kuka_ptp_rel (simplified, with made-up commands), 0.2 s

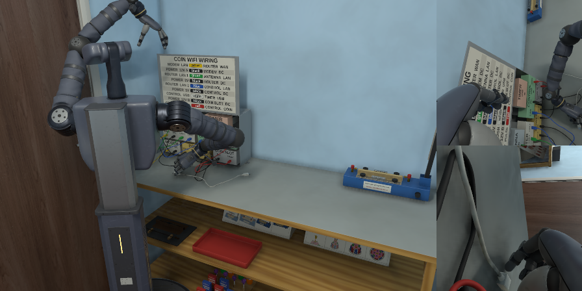R joints 45 48 -71 79 -55 65 22, 476 -163 774, 38 59 -71, -84 54 0, 16, tips 15 25 124, 15 69 126, 6 43 74, -10 41 66, -21 39 60. L joints 143 -3 -85 42 -47 96 156, 423 -93 1450, 15 16 -97, -13 98 15, 96, tips 15 12 123, 21 -106 124, 4 -106 125, -13 -107 122, -28 -104 102. Torso joints 702. Base. Camera -1350 -373 1599, 94 -1 -35, -2 -100 -3

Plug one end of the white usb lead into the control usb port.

R: PTP_REL {A1 0.00, A2 -0.06, A3 0.00, A4 -0.11, A5 0.00, A6 0.03, A7 -0.04}
R: GRIP(9.5)
R: SET_thumb({thumb_x -0.1, thumb_y 5.1, thumb_z 0.0})
R: SET_index({index_x 0.2, index_y -4.2, index_z 0.2})
